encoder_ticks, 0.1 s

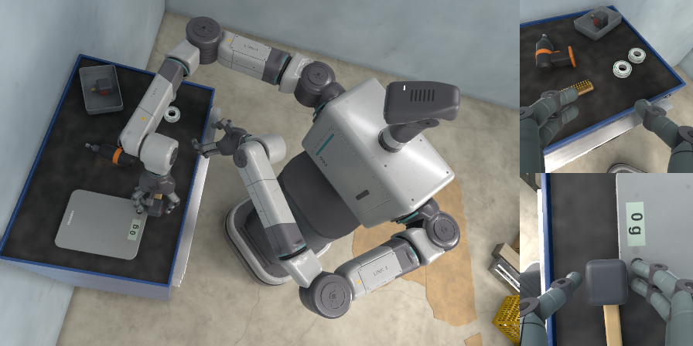R joints 85 62 -79 97 -91 72 -101, 572 -247 48, 24 25 -94, 71 -70 0, 55, tips 0 -36 145, 12 37 146, -12 36 147. L joints 91 -4 -80 95 -117 58 -58, 352 -330 146, 24 -71 -66, -95 -31 0, 64, tips 0 41 145, 12 -40 146, -12 -40 146. Torso joints 278. Camera 704 29 1142, -38 -16 -91, -78 58 23
3016,2752,1145,3157,1013,2873,901,55,0,-36,145,12,37,146,-12,36,147,3085,2000,1135,3132,712,2703,1387,64,0,41,145,12,-40,146,-12,-40,146,278

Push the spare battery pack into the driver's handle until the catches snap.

3015,2751,1145,3157,1012,2872,902,58,0,-38,145,12,37,146,-12,37,147,3085,2000,1135,3132,712,2702,1386,64,0,41,145,12,-39,146,-12,-40,146,278
